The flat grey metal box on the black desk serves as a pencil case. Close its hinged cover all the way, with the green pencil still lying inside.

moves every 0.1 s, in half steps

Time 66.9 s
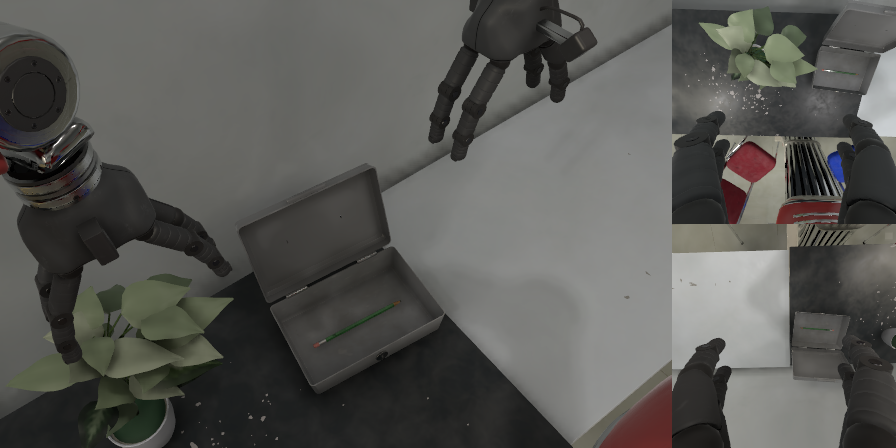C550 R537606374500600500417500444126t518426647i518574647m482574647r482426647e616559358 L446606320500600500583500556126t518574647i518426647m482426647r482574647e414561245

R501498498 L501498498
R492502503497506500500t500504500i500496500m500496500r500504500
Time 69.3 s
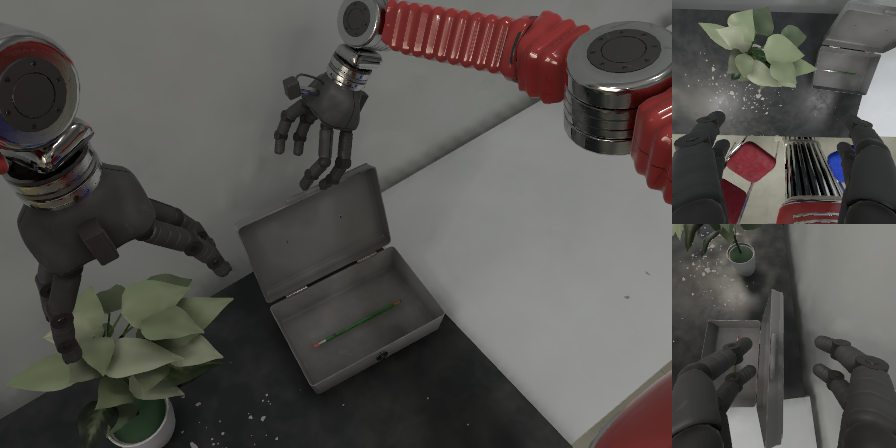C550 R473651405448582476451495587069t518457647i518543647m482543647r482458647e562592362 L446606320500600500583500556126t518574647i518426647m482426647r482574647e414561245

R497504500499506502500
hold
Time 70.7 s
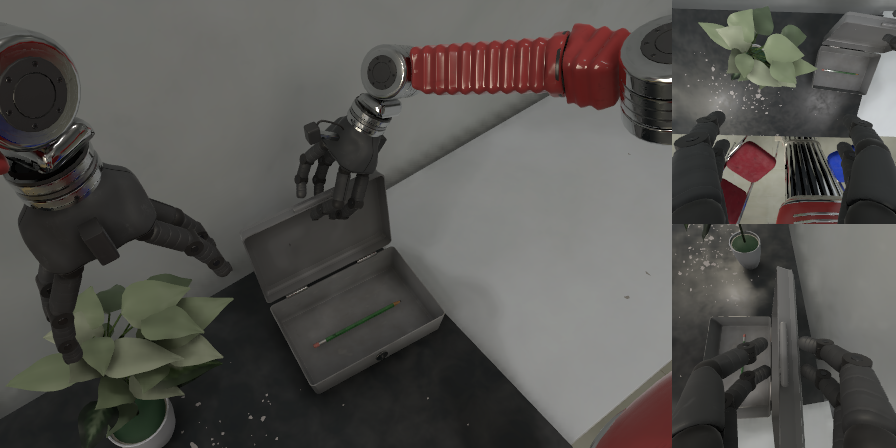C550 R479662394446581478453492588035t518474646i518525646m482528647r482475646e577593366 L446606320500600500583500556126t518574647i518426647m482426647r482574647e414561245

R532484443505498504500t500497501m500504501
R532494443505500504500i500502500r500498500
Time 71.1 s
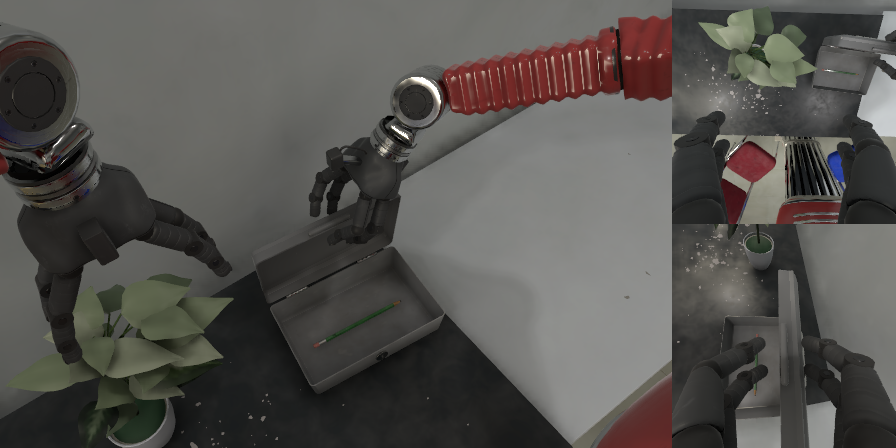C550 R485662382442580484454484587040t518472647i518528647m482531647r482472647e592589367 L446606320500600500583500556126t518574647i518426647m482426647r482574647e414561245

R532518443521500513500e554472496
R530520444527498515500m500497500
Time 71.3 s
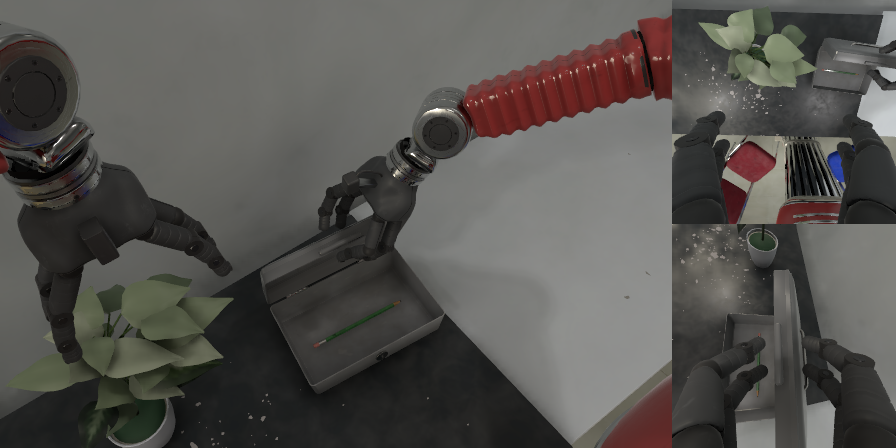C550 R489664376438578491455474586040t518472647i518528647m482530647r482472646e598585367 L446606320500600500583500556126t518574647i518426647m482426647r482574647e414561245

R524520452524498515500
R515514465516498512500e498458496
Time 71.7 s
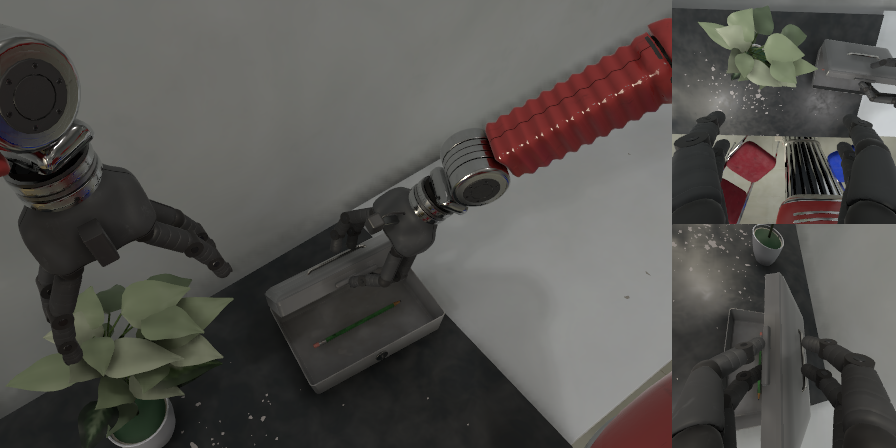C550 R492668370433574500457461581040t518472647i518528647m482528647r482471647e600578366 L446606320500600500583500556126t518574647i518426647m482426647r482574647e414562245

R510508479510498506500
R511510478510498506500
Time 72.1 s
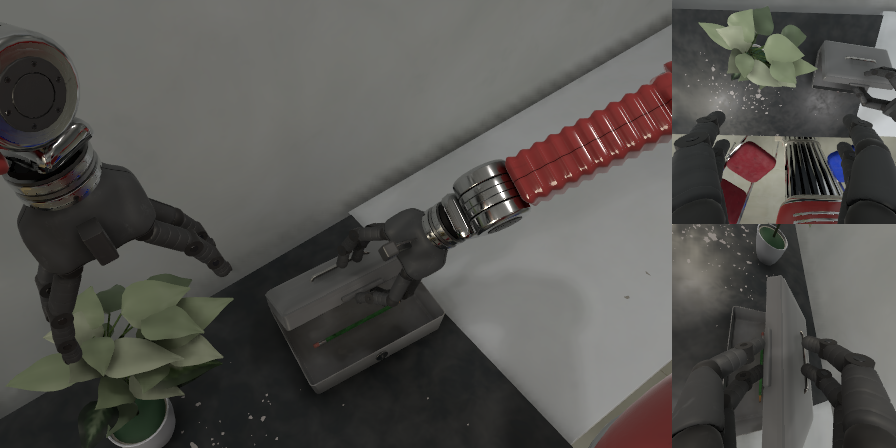C550 R494672365428570506459451577040t518472647i518528647m482528647r482470647e607589366 L446606320500600500583500556126t518574647i518426647m482426647r482574647e414561245

R521532470522500514500
R519534469524500515500r500503500
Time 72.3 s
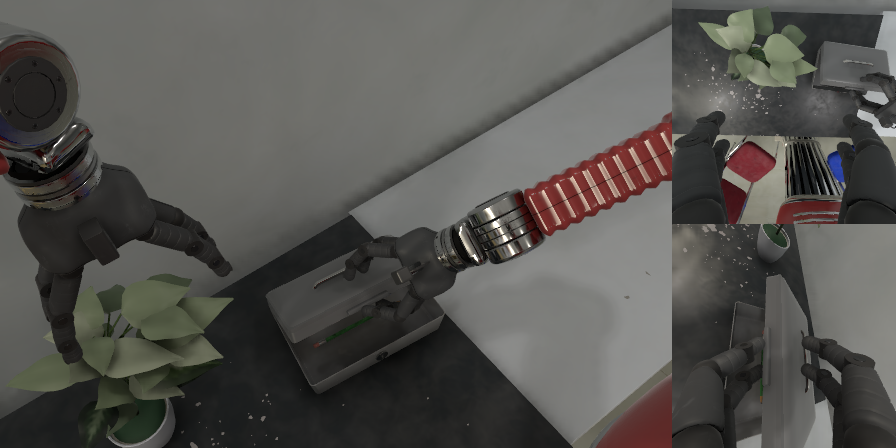C550 R496676361425565511461443572040t518472647i518528647m482528647r482470647e613600364 L446606320500600500583500556126t518574647i518426647m482426647r482574647e414561245

R518540468527500515500
R516546469528498517500r500504499
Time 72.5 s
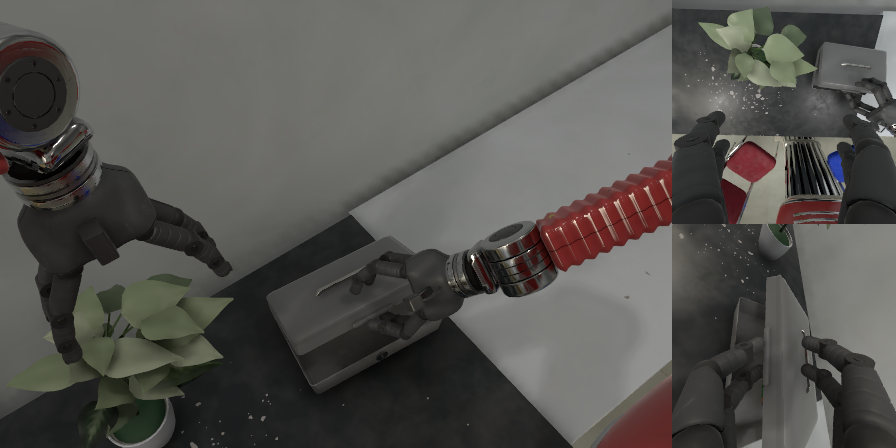C550 R498680358421559518465434566040t518472647i518528647m482528647r482470647e618611360 L446606320500600500583500556126t518574647i518426647m482426647r482574647e414561245

R518552470528498517500r500504499
R515550473525500514500
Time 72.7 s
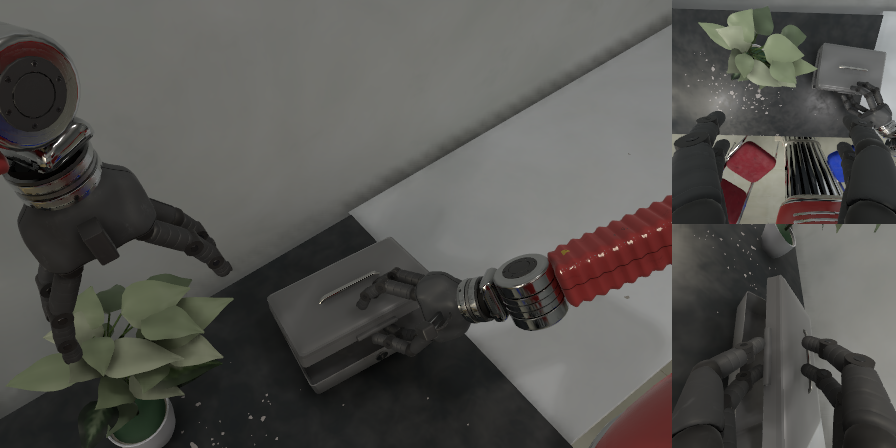C550 R499686356418553523469426559040t518472647i518528647m482528647r482471647e622621356 L446606320500600500583500556126t518574647i518426647m482426647r482574647e414561245

R513546476522500511500r500504499
R509536481516498509500r500505499
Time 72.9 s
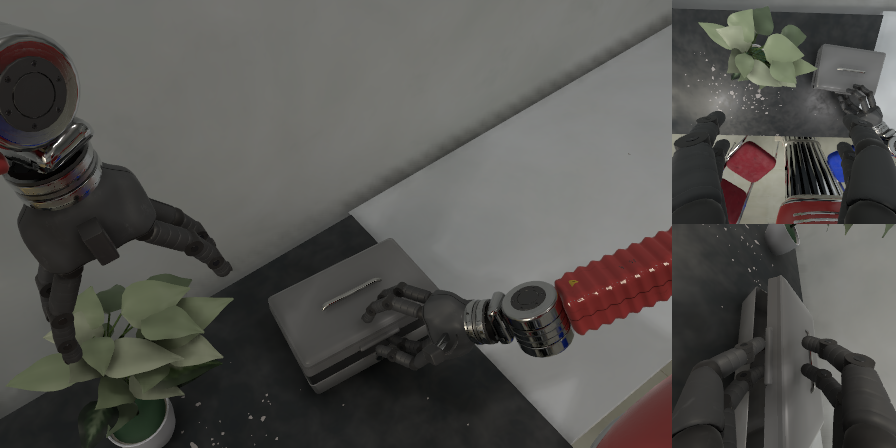C550 R500691354416548526471421554040t518472647i518528647m482528647r482471647e624629351 L446606320500600500583500556126t518574647i518426647m482426647r482574647e414561245

R510524482510500506500
R509514484506500502500
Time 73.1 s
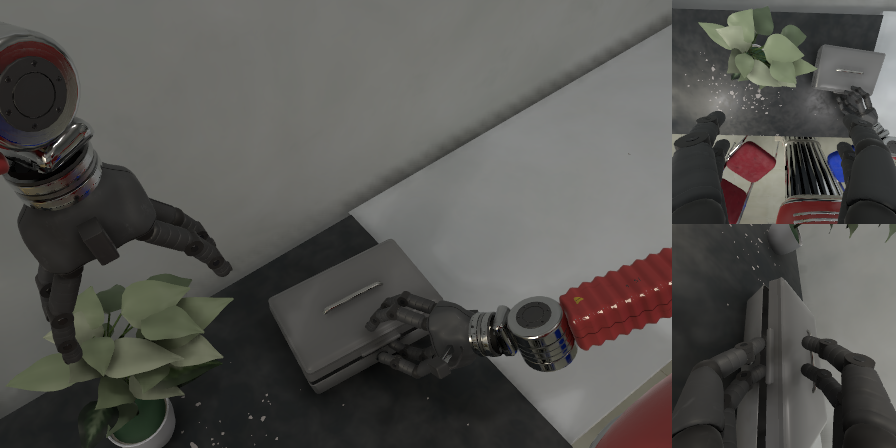C550 R501694352415545528473418551040t518472647i518528647m482528647r482471647e626633348 L446606320500600500583500556126t518574647i518426647m482426647r482574647e414561245

R507510483r500505498
R508508485502500501500
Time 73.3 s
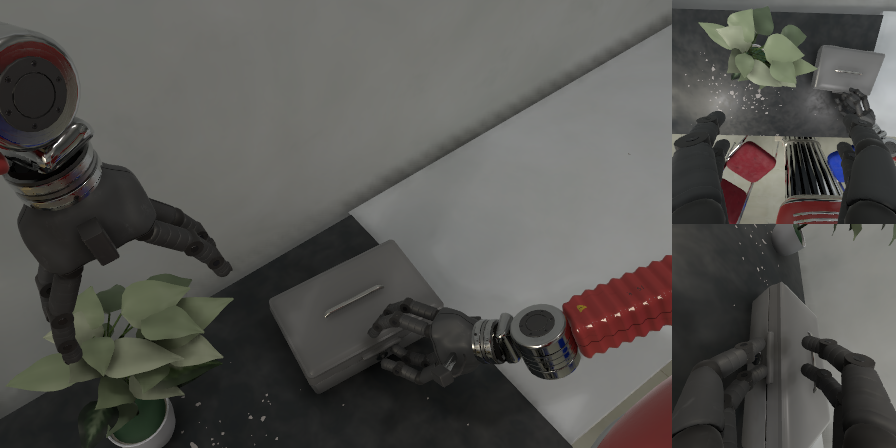C550 R502695350415545528473418551040t518472647i518528647m482528647r482474646e626634347 L446606320500600500583500556126t518574647i518426647m482426647r482574647e414561245

R506510490
R505516491r500499501
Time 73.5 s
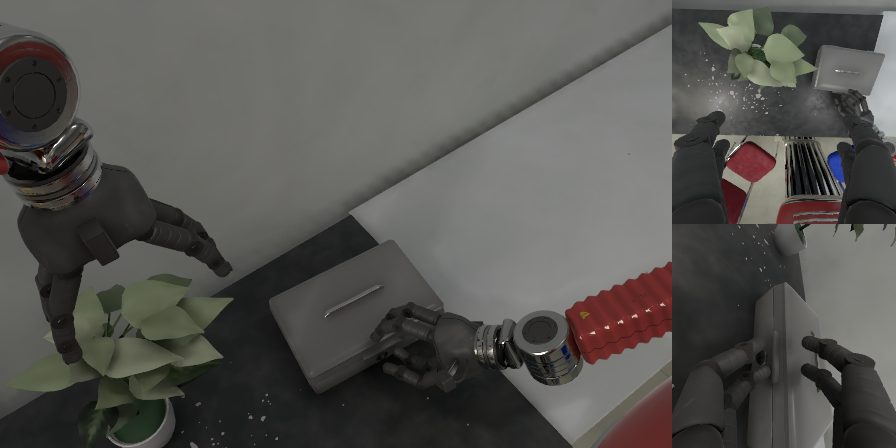C550 R503696349415545528473418550040t518472647i518528647m482528647r482476645e627636345 L446606320500600500583500556126t518574647i518426647m482426647r482574647e414561245

R502516494r500497501
R502516494
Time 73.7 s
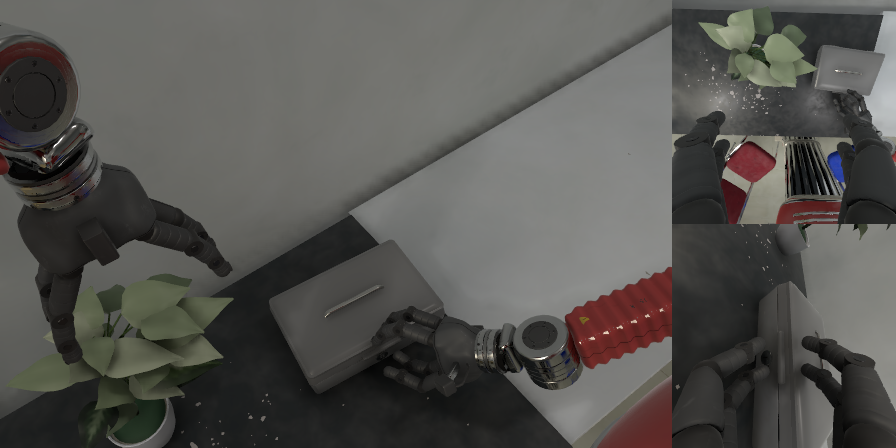C550 R503698349415545528473418550040t518472647i518528647m482529647r482474646e627637344 L446606320500600500583500556126t518574647i518426647m482426647r482574647e414561245

hold
Rm500499499
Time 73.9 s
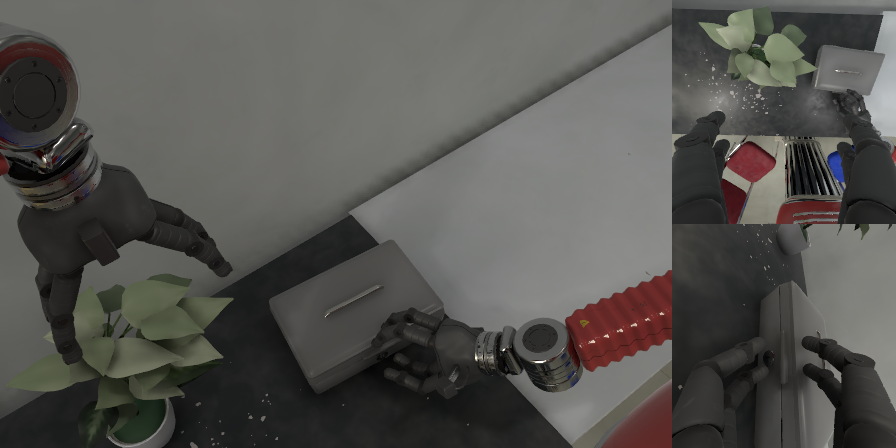C550 R503699349415544528474418550040t518472647i518528647m482530647r482473646e627638344 L446606319500600500583500556126t518574647i518426647m482426647r482574647e414561245

Rm500497499
hold
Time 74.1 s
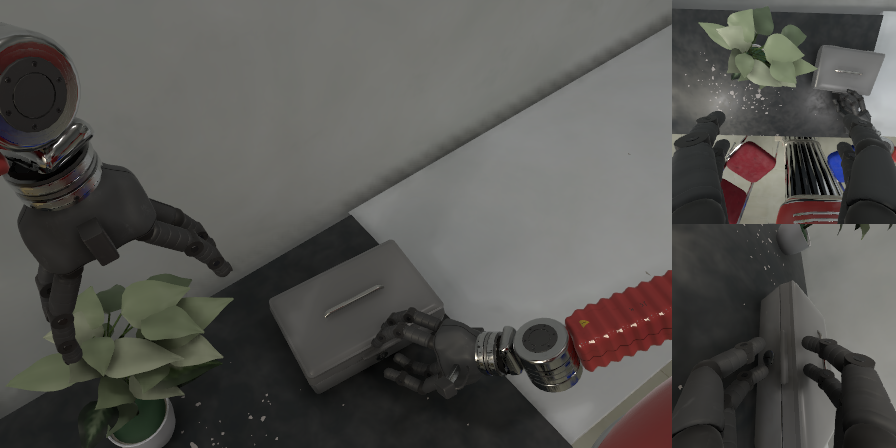C550 R503699349415544528473418550040t518472647i518528647m482531647r482473646e627638344 L446606320500600500583500556126t518574647i518426647m482426647r482574647e414561245

R501492498497500497500t500497500i500503500m500499499r500496500
R504474495491500495500t500494500i500506500m500503499r500493500 L501496498
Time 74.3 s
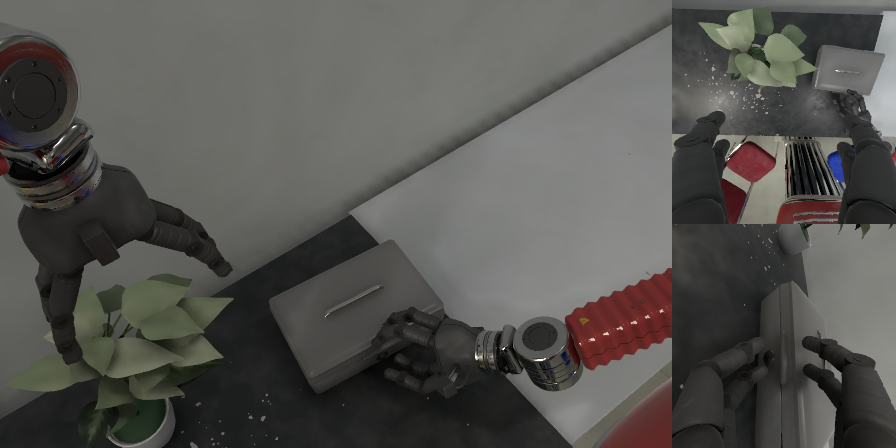C550 R503698348416546527472419552042t518470647i518529647m482530646r482471646e627637344 L446606320500600500583500556126t518574647i518426647m482426647r482574647e414561245

R502454494485500492500t500491500i500510500m500508499r500490500
R498432499481500489500t500489500i500511500m500511500r500489500e493430542
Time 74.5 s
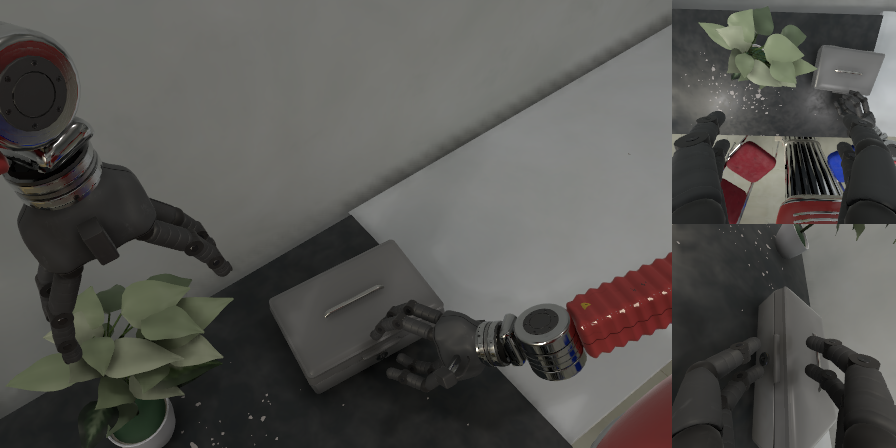C550 R503693348417550524470423556053t518465647i518535647m482535646r482465646e627633347 L446606320500600500583500556126t518574647i518426647m482426647r482574647e414561245

R495422509478500489500t500491500i500510500m500509501r500491501e486414549
R490416521475500486500i500506500r500494500e482406551
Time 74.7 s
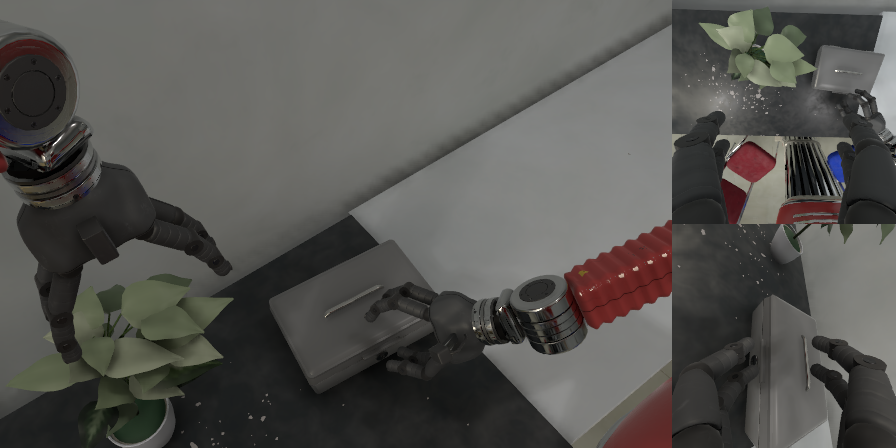C550 R503684349420556520467430563065t518459647i518540647m482540647r482460647e625623352 L446606319500600500583500556126t518574647i518426647m482426647r482574647e414561245

R488424526475500486500m500503500r500497500e477410544
R481426531476498487500e474410539
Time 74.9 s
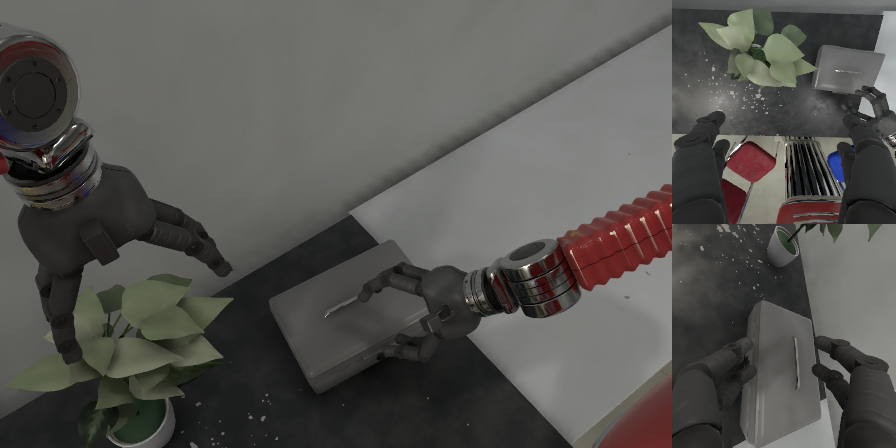C550 R501676352422561515463437569068t518458647i518542647m482542647r482458647e623614357 L446606320500600500583500556126t518574647i518426647m482426647r482574647e414561245

R482434532478498489500
R485448527481500489500
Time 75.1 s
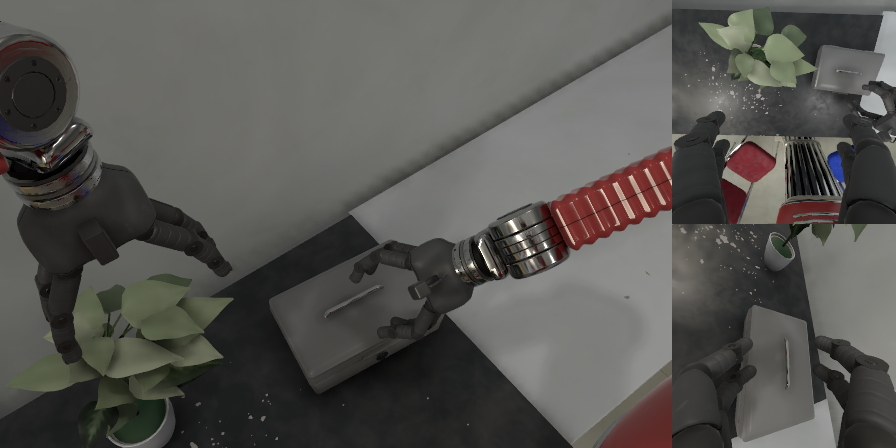C550 R499670356425566509460445573068t518458647i518542647m482542646r482458647e621605361 L446606320500600500583500556126t518574647i518426647m482426647r482574647e414561245

R489464519485500492500
R494482510
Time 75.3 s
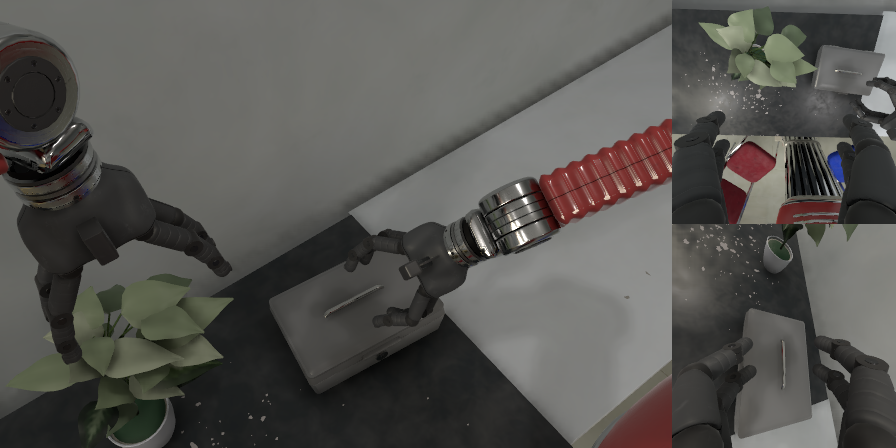C550 R498667358427568506459449576068t518458647i518542647m482542646r482458647e618599362 L446606320500600500583500556126t518574647i518426647m482426647r482574647e414561245

hold
hold
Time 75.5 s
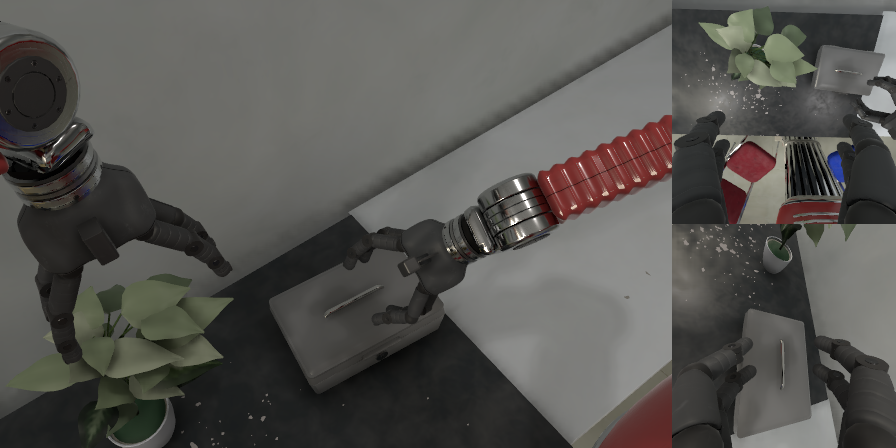C550 R498667358427568506459449576068t518458647i518542647m482542646r482458647e618598363 L446606320500600500583500556126t518574647i518426647m482426647r482574647e414561245

R501496498
hold
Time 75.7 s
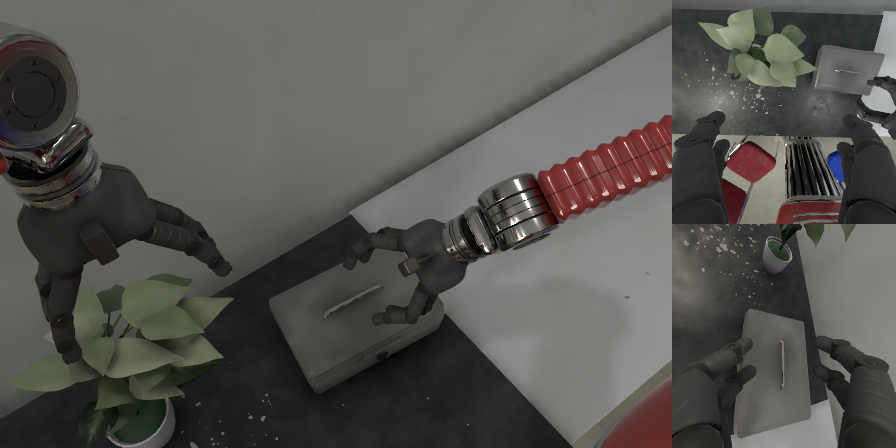C550 R498667358427568506459449576068t518458647i518542647m482542646r482458647e618598363 L446606320500600500583500556126t518574647i518426647m482426647r482574647e414561245

hold
hold
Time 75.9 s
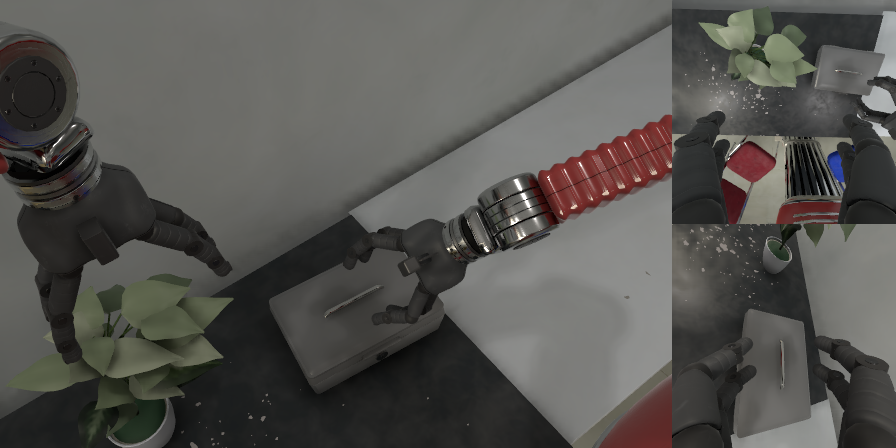C550 R498667358427568506459449576068t518458647i518542647m482542646r482458647e618598363 L446606320500600500583500556126t518574647i518426647m482426647r482574647e414561245

hold
hold
